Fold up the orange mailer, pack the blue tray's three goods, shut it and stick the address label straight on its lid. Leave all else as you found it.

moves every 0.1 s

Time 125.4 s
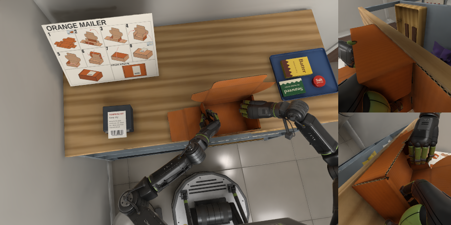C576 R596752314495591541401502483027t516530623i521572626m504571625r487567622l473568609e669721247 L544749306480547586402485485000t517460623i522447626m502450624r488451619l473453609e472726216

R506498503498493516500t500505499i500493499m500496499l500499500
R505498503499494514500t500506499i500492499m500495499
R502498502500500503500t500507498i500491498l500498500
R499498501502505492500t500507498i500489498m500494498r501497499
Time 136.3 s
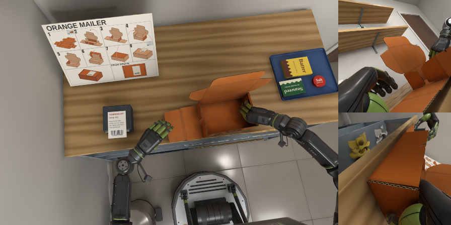C576 R594751317490568573401502486004t518541623i520559624m505560624r488560621l473562609e676725237 L501744286558561555460579454054t515487624i521418625m504418625r487418621l472416609e464728177

hold
R502499498
hold
R502498499
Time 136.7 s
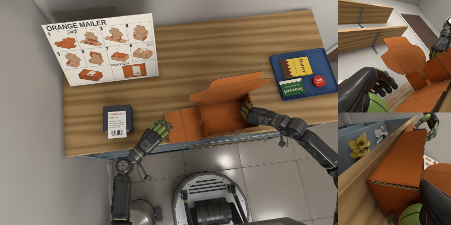C576 R594751316491568573401502486004t518541623i522559624m505560624r488561621l473561609e676725236 L501744286558561555460579454054t515487624i521418625m504418625r487418621l472416609e464728177

hold
hold
R501499499499500504500 L501499498500499500500
R502499500498500507500 L501499497500498500500
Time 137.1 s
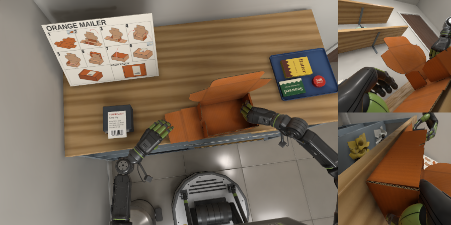C576 R594751316489568572401499486004t518541623i522559624m505560624r488561621l473561609e677724236 L501744286557561555460579454054t515487624i521418625m504418625r487418621l472416609e464728177

R504499500498500509500 L501499497500498500500
R504499499498500509500 L501499498500498500500
R503500499499500508500
R503499500499500508500e505497497
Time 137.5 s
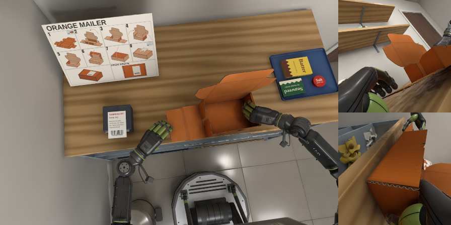C576 R595751316481568570402487486004t518541623i522559624m505560624r488561621l473561609e679724234 L502744285556561556461579453054t515487624i521418625m504418625r487418621l472416609e464728175

L501499499
R501498500500500502500 L502499499
L508500500
L514501502
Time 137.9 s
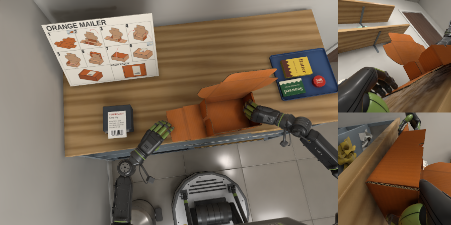C576 R595751317478568570403483486004t518541623i522559624m505560624r488561621l473561609e680724234 L503745286556561556461579453054t515487624i521418625m504418625r487418621l472416609e464729175

L517501503
L517501502
L517501502
R500499498 L516500502501500500500
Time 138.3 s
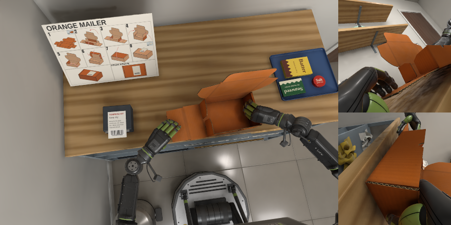C576 R595751317478568570403483486004t518541623i522559624m505560624r488561621l473561609e680724234 L510746287556561556461579453054t515487624i521418625m504418625r487418621l472416609e466731177

R498501498502500496500 L510500501
R497503498504500490500
R496504497506500487500 L500499499
R496506497506500486500
